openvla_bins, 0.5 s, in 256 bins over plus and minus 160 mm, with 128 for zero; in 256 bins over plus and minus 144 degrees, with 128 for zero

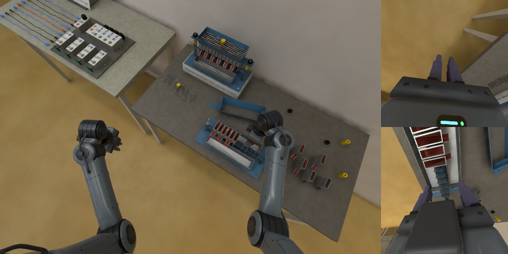R 284 54 813, 0 36 93, 56 -77 30, 68. L -332 87 782, 0 37 93, 17 -92 36, 17. Base. Camera 966, 0 -36 -93

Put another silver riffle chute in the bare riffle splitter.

218 154 110 128 128 127 184 128 128 128 128 128 128 46 128 128 128
